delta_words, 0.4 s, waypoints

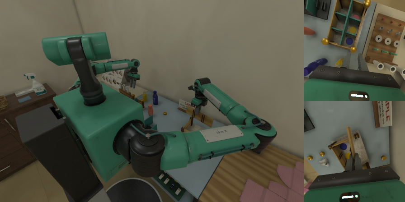R 268 593 713, -1 100 0, 78 0 63, 5. L -210 588 1113, -19 95 -24, -78 0 63, 24. Base. Camera 772, -3 56 83, 100 6 0

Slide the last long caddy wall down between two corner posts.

R right 55 down 9 near 8 ccw 12 close 5 L right 0 tipaway 0 B500500500
